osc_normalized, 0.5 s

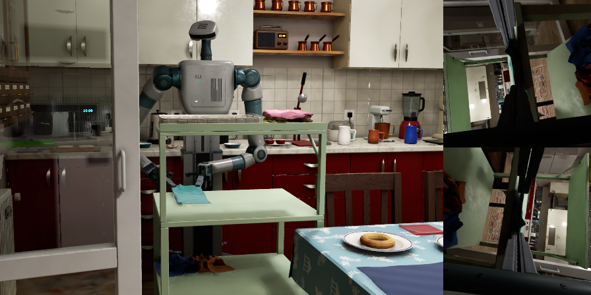R 414 -225 822, 92 36 -16, 17 0 99, 2. L 413 -105 821, 94 -30 -16, -17 0 -99, 2. Base. Camera 2793 -467 1301, -97 20 -12, 20 98 1

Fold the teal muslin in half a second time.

[0.097, 0.007, 0.332, -0.003, 0.500, 0.001, 1.00, 0.098, 0.003, 0.328, -0.006, 0.499, -0.008, 1.00, 0.000, 0.000, 0.000]
